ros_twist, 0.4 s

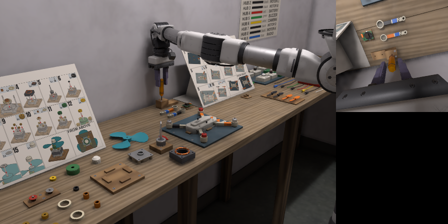R 936 -1 114, 0 0 -100, 0 100 0, 33. Base. Camera -33 947 504, 65 -67 -36, -71 -70 0

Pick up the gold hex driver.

twist: {linear: {x: 0.001, y: 0.002, z: -0.005}, angular: {x: 0.00, y: 0.00, z: 0.00}}
gripper: {position: 0.008}
cmd_vel: {linear: {x: 0.000, y: 0.000}, angular: {z: 0.000}}
